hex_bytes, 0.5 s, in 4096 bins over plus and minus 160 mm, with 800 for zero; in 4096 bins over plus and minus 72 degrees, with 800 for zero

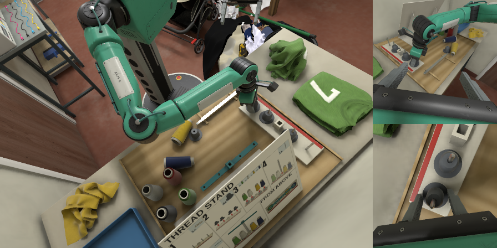R 154 725 418, 27 96 -7, -34 2 -94, 52. L 109 516 661, -25 41 -88, -95 7 30, 110. Camera 769, -15 89 43, 99 17 0

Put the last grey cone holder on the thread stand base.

6D287F5087CA80D89E8707FD7FE7FD800800800000
